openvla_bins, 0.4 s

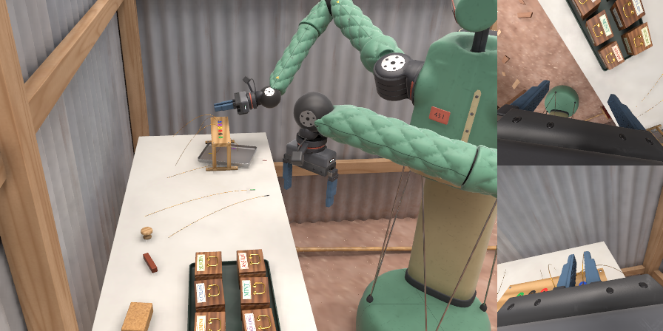R -122 -228 1984, -98 19 1, -8 -48 87, 16. L 143 64 1218, 0 87 49, -76 -31 57, 110. Camera 1740, 0 -87 -49

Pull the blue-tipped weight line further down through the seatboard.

179 146 128 133 153 82 60 129 128 127 128 128 128 255
